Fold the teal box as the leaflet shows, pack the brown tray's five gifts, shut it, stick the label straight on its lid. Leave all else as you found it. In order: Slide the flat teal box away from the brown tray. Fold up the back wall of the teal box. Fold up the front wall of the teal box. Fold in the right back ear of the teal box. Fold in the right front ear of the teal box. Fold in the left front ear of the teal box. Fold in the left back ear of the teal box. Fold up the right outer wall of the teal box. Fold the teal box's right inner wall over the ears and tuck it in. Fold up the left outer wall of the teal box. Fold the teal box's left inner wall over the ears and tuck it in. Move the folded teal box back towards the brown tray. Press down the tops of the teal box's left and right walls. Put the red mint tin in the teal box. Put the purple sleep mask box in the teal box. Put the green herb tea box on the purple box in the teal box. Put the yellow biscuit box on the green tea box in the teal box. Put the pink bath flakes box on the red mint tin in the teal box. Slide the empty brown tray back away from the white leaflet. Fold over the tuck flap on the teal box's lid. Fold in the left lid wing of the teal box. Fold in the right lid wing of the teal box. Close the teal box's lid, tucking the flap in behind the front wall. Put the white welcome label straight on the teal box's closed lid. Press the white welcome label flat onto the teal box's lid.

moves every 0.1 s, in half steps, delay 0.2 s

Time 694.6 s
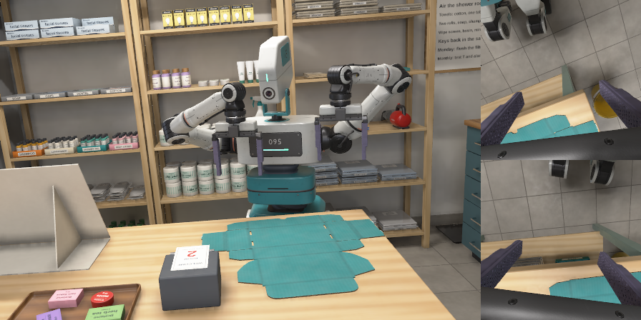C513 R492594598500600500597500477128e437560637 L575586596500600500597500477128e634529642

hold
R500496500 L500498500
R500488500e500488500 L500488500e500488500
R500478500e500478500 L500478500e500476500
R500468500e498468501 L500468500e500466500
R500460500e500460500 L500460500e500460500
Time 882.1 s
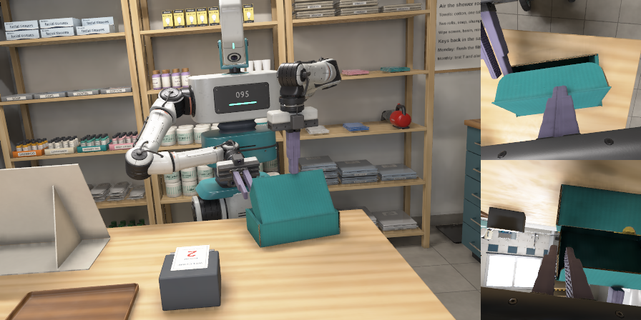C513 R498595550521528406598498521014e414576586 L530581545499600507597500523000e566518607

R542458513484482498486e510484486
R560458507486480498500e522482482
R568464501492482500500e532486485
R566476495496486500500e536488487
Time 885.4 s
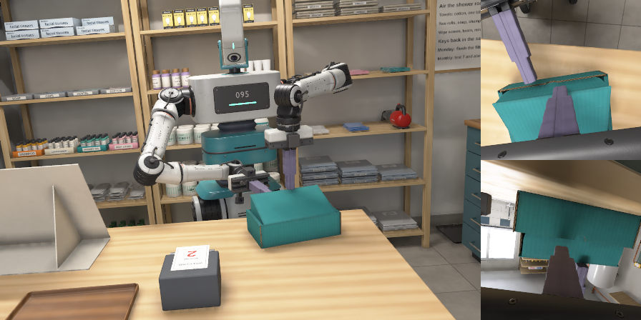C513 R510600558540506408591509540000e415579587 L528596555498600507597500523000e576523609

R438498483485502534506e452466499 L500530498504500500500
R447498469487504534508e460464497 L500528498506500502500
R455500455489506536500e470462493 L500524496512500504500
R463502445493506536506e478462492 L502520494516500504500
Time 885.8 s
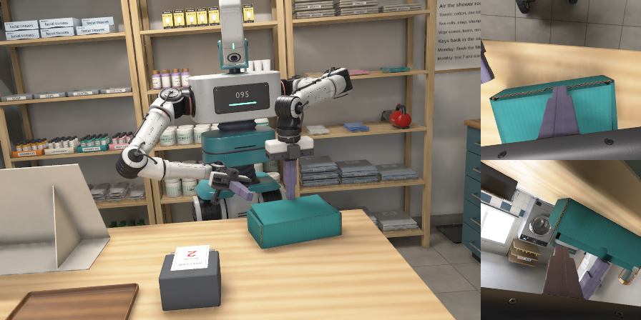C513 R497600557539506408586534539000e406573587 L528603555498600508597500523000e575526608

R467502439493508536500e482466492 L502512496
R467502437493508536511e488466492 L500506498502500500500
R467500437495508536500
R467500435495508536504
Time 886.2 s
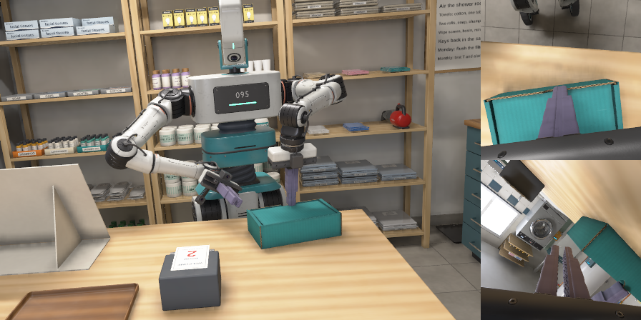C513 R487600543532509406573561531013e400563585 L528607554496598517597500523000e570531606

R467502435495508536500
R467502437495510536503
R469500437495508534500e502472490
R469498437495508534504e508472488
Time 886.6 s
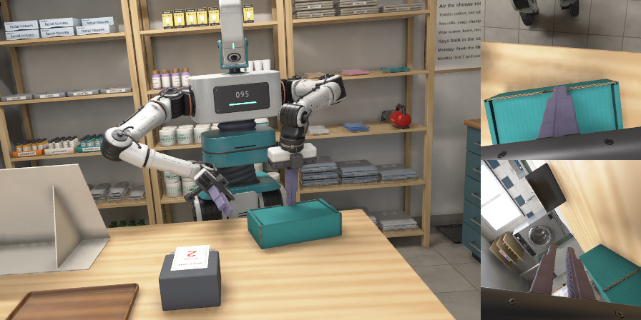C513 R481600531524513404557579525017e398558584 L528607554496598517597500523000e570531606

R467500437493508536500e508478490
R469500437493508536504e508480490
R467498437495508536500
R467500437495508536503
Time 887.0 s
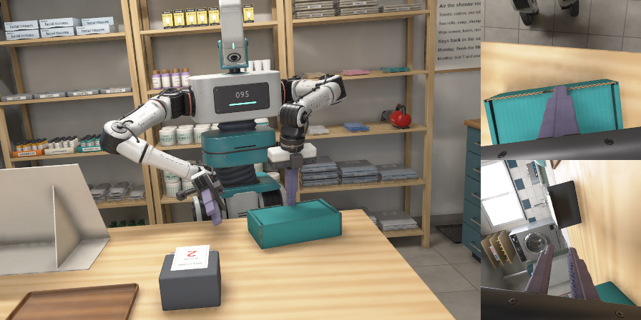C513 R474600517514513402535592517024e400552582 L528607554496598517597500523000e570531606

R469500437495508536500
R471498441495508532500
R481498464498506520500
hold
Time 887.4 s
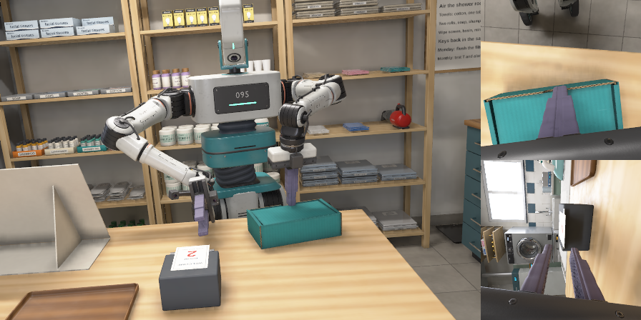C513 R466599501503511401505599511031e403549579 L528607554496598517597500523000e570531606

hold
hold
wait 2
R500504498
hold
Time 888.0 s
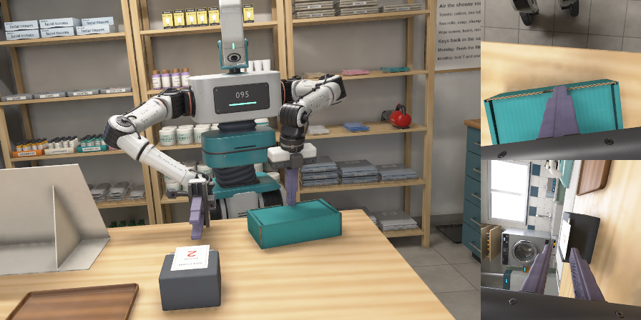C513 R464599498501510401500599510031e403549579 L528607554496598517597500523000e570531606

hold
hold
R501510472500498500500e508496496
R501516448e520500492
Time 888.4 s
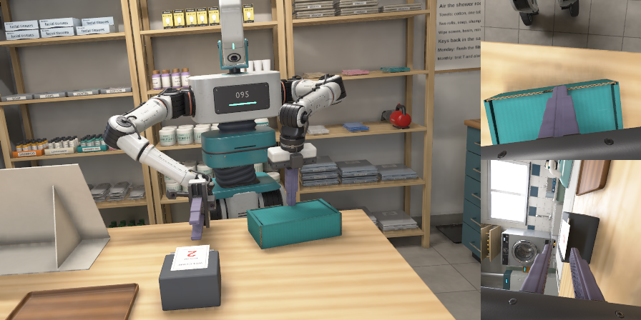C513 R464599498501510401500599510031e404549579 L528607554496598517597500523000e570531606

R503516442500498500500
R503514448
R501510450
R503508456
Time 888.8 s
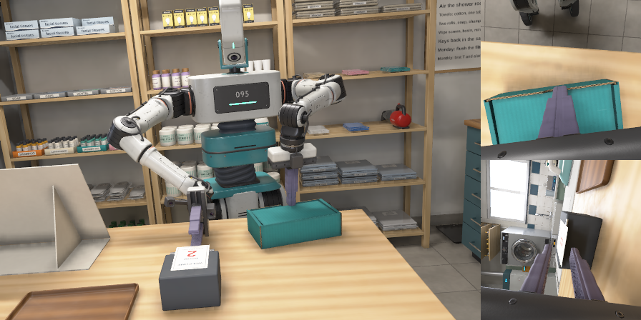C513 R464602488502510401500599510031e407549578 L528607554496598517597500523000e570531606

R501506474
hold
hold
R500500498500500500469
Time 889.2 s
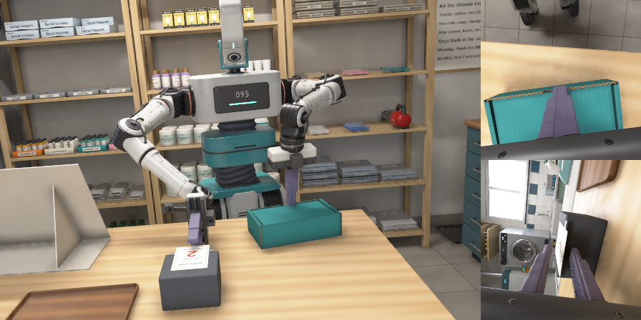C513 R464603481503510401500599510031e411551577 L528607554496598517597500523000e570531606

R500502498
hold
hold
hold
hold
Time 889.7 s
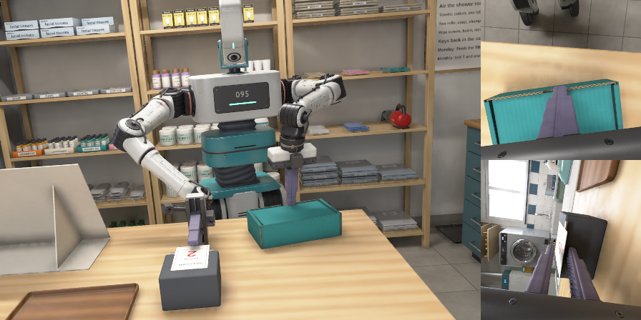C513 R464603481502510401500599510002e411551577 L528607554496598517597500523000e570531606

hold
hold
R500490504
R500478510e488478500
R500464516
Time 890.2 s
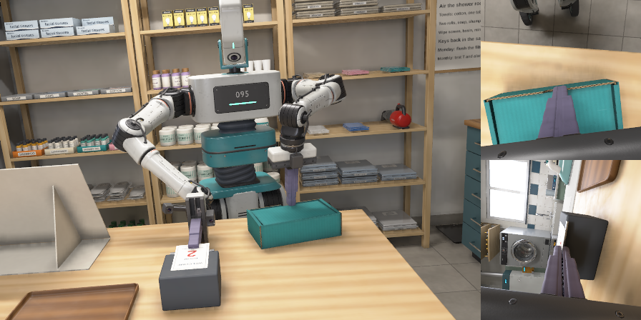C513 R464603481502510401500600510000e410551577 L528607554496598517597500523000e570531606

R500456516
R500454520
R500452524
R499454526
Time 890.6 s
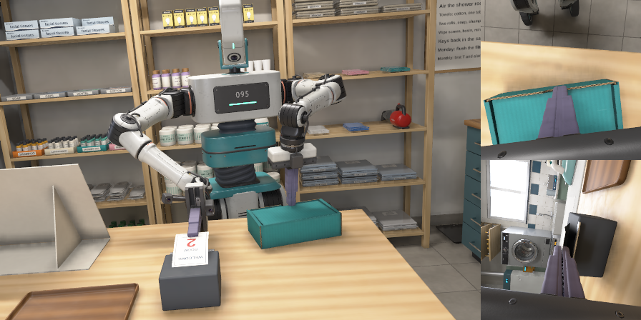C513 R464596484503510401500599510000e407546578 L528607554496598517597500523000e570531606

R499460526e482472506
R500476516
hold
hold
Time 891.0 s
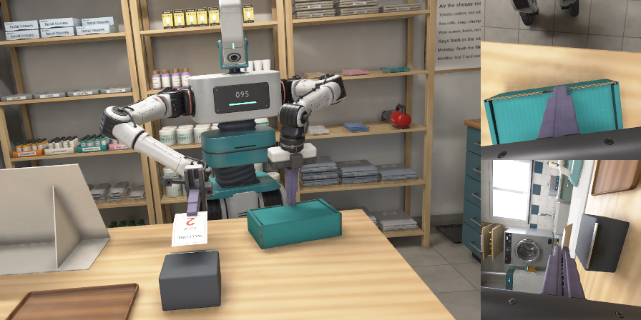C513 R464585491503510401500599510000e401540579 L528607554496598517597500523000e570531606

hold
hold
hold
R531506529500496500500
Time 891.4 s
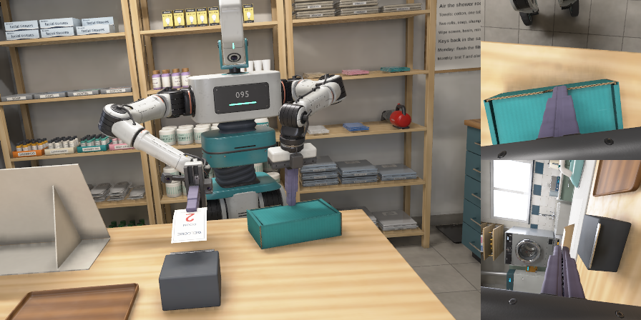C513 R464585491502510401500599510000e401540579 L528607554496598517597500523000e570531606

R563510559500494500500 L502502498
R575512572500492500500e534514487 L504484492498500500500
R573510569500492500500e542510485 L508466480494502502500
R571510571500494500500e546514485 L515458464482502506500
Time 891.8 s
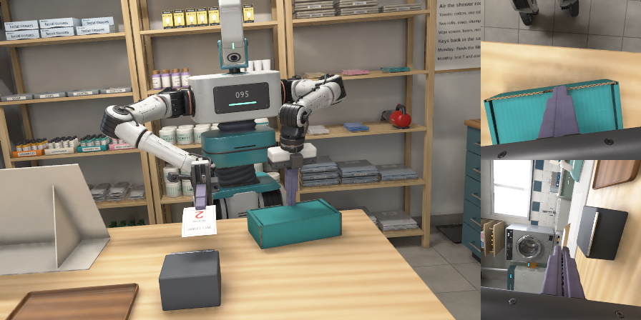C513 R473586499506510401500599510000e406542577 L528606554496598517597500523000e570530606

R573510571500494500500e548522487 L527464451470500509500
R573510571500492500500e554522489 L533468443464500513500
R573510571500492500500e558518489 L533470443464500513500
R571510569500492500500 L531470443464500513500
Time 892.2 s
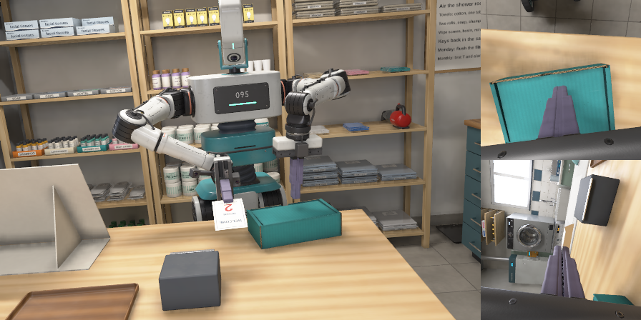C513 R487588513511510401499599510000e414545575 L532599547492600504597507522000e575526608

R571510569500492500500 L529472449468500511500
R573508571500494500500 L519482468480500508500
R573510571500494500500e576526504
R571510569500492500500e576520508
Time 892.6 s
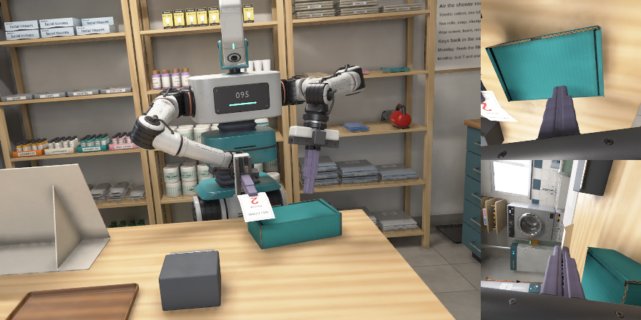C513 R505590531517511402498599510000e432552574 L539592533482595476596523518000e589525615

R565510565500492500500
R539506541
hold
hold
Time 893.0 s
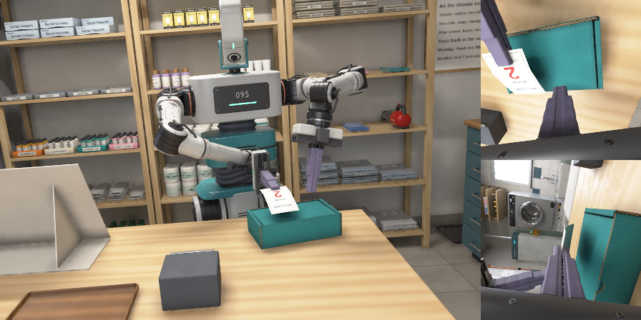C513 R520593546523511403498599511000e446557576 L540592533481595475596523517000e590525615

R500500498
R502500500
hold
hold
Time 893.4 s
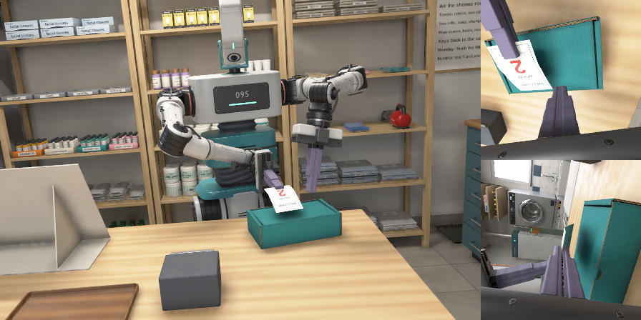C513 R520592547522511403498599511000e446557576 L539592533481595475596523517000e590525615

R500498500
hold
R500500500
hold
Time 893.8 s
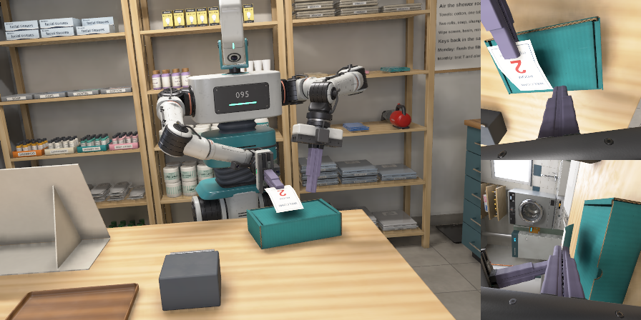C513 R520592547523511403498599511000e446557576 L540592533481595475596523517000e590525615

hold
R506518494 L466510491e474498485
R510536490 L434520483e451504473
R504546492 L432530483e449510473
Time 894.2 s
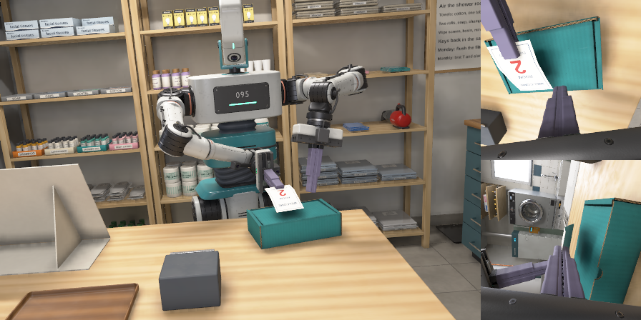C513 R521594546523511403498599510000e446558576 L537592532481595475596524518000e587525614

R500544496 L450536487e460518479
R502526500 L470538491
L484540496
R500502500 L494538498
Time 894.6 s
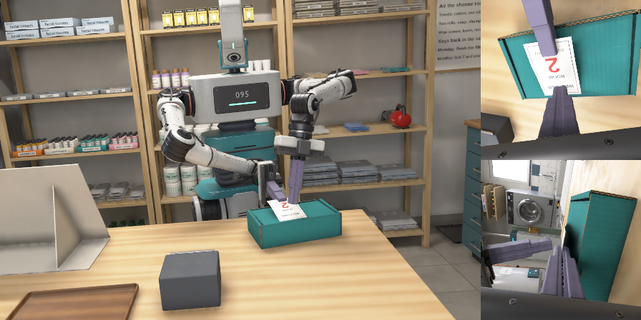C513 R522602545522510403498599510000e447562578 L525600529481595475596523517000e578529609

R500500500500500500514 L498534500
R500500500500500500509 L500518500
hold
hold
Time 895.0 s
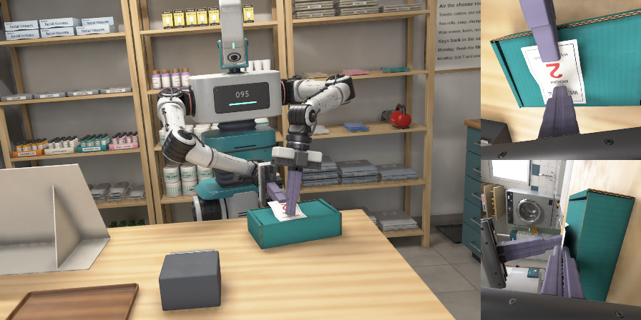C513 R522602545522510403498599510000e447562578 L524605529481595475596524518000e578532608

hold
hold
R498500504
R494498524
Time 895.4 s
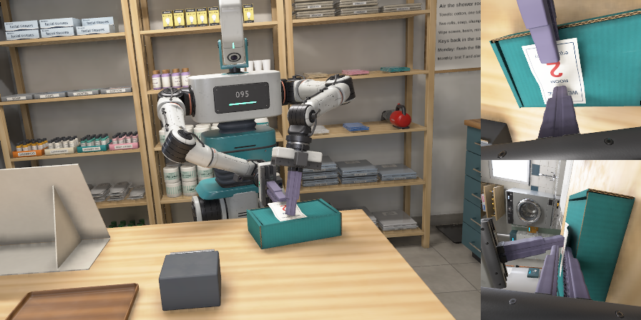C513 R522602545522511403498599510009e447562578 L524605529481595475596524518000e578532608

R489496544500500500510
R491492546 L500498502
R491490540500502500521 L500486506
R491490538e496530512 L496480520
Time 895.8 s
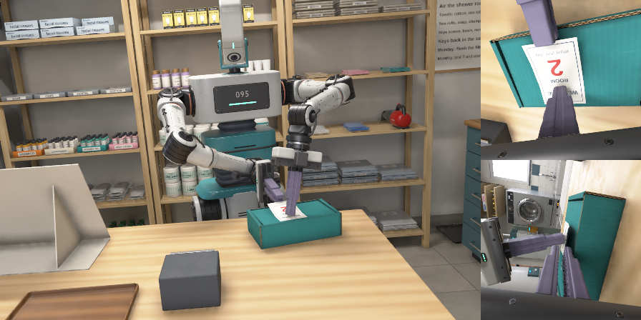C513 R520601553523511403498599510012e448564579 L524605529481595475596523518000e578532609

R493490538e480554520 L493484532
R494494522e482540516 L491498534
R498498504498500500500e492514506 L493510530
R500500498 L498522516
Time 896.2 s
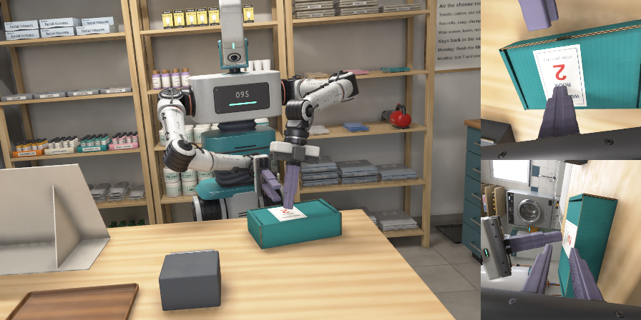C513 R518599560522511403498599511029e446572582 L523603535481595475596523517000e582529610

L498528504e498508498
L498518502
L500508502
L498496502
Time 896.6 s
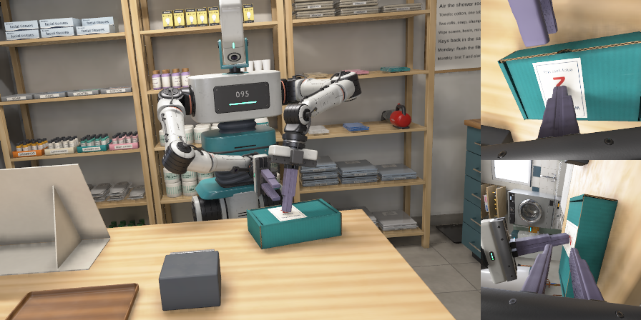C513 R518599560522510403498599510029e446572582 L523606537481595474596523517000e583529611

L498480506
L494476522
L491482538
L491500538
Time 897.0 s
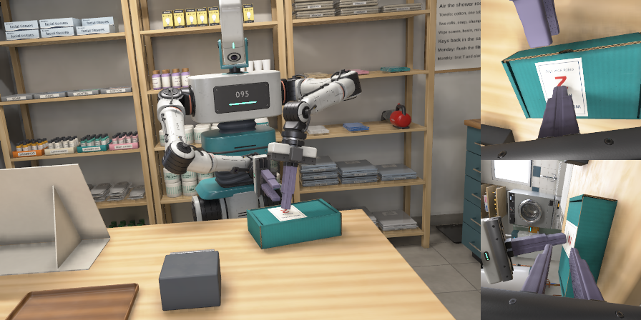C513 R518599560522510403498599510029e446572582 L522603539481595475596523518000e584527612

L493516528
L496526514e502500502
L500528506e498506498
L500518500
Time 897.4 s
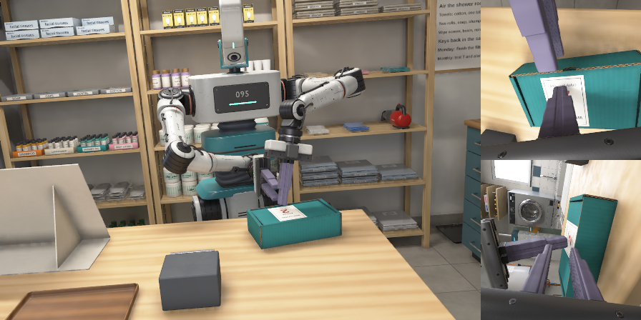C513 R518599560522510403498599510029e446572582 L521604545481595475596523517000e587527613

hold
hold
hold
hold
hold
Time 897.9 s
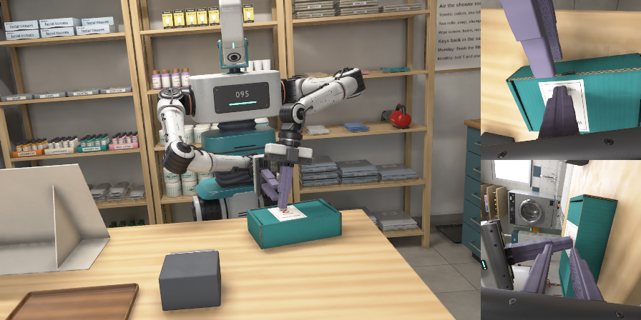C513 R518599560522510403498599510029e446572582 L521606546481595475596523517000e587527613

R500500498
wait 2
R480488512500500500510e468530511 L502480502
R461476525500500500521e440554523 L510452504500500500512
R453472531e437556531 L538442511496500498500
R455472529e447546531 L570452523494500498525
R474484517e468526519 L588458526492500498500
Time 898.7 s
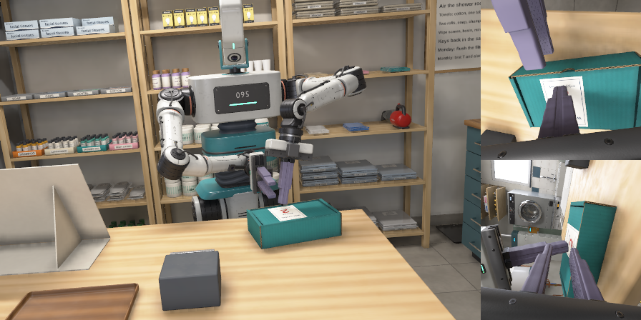C513 R513596563522511403498599511029e436581586 L522599546482595474596523517002e591523616

Re490510508 L589462528492500498512
L589464528492500498500
L591464528492500496513
L591464528492500496500
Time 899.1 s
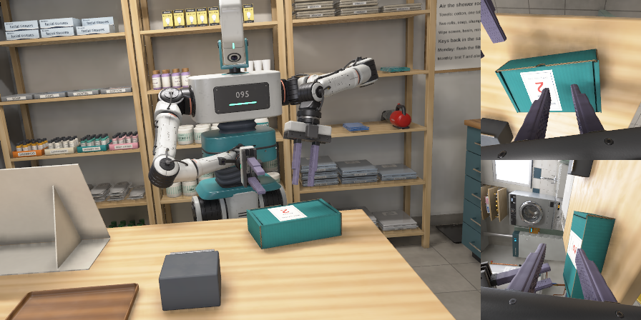C513 R508593567522511403498599510050e432584589 L542590552483593468596523516037e606519630

L583468528494500498500e545492569
L550480517496500498500e525494543
L514494504
hold
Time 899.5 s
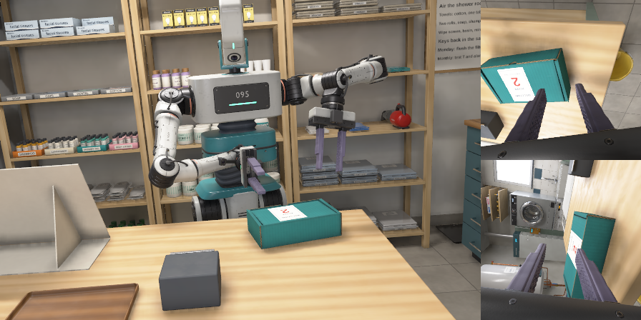C513 R508593567522510403498599510050e432584589 L561583558485591462596522515050e616519644

hold
hold
hold
R500500502 L500500500
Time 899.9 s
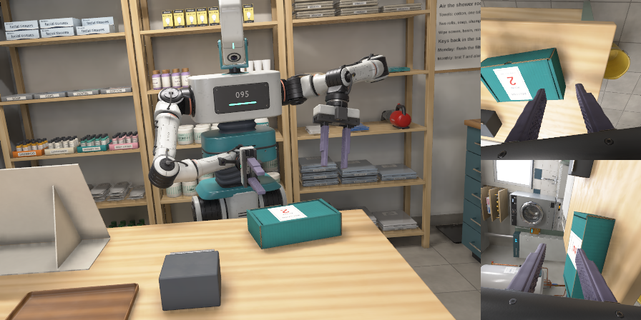C513 R508593567522510403498599510050e432584589 L561582558486591462597521515050e616519644

hold
hold
hold
hold
hold
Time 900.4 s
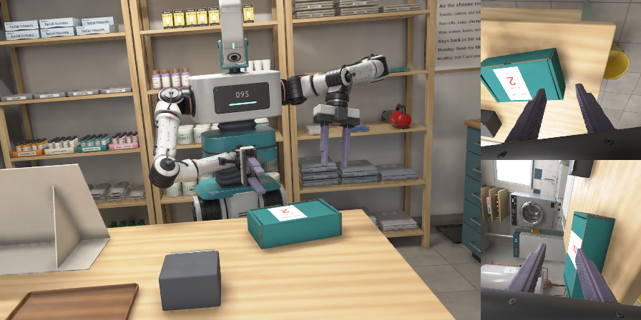C513 R508593567522510403498599510050e432584589 L561582558486591462597521515050e616519644

hold
hold
hold
hold
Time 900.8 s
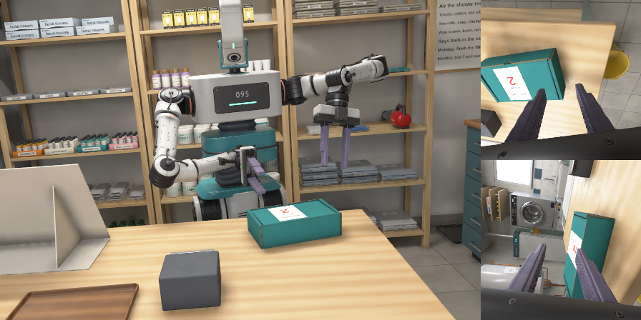C513 R508593567522510403498599510050e432584589 L561582558486591462597521515050e616519644

hold
hold
hold
hold
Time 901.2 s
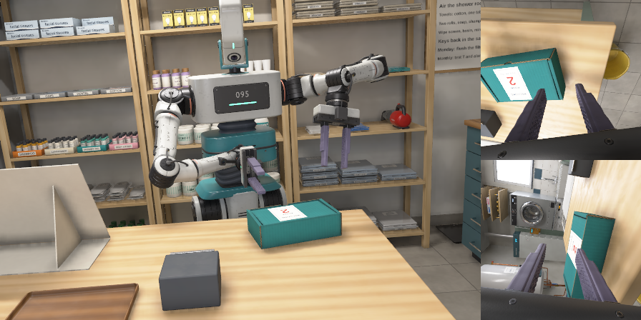C513 R508593567522510403498599510050e432584589 L561582558486591462597521515050e616519644

done
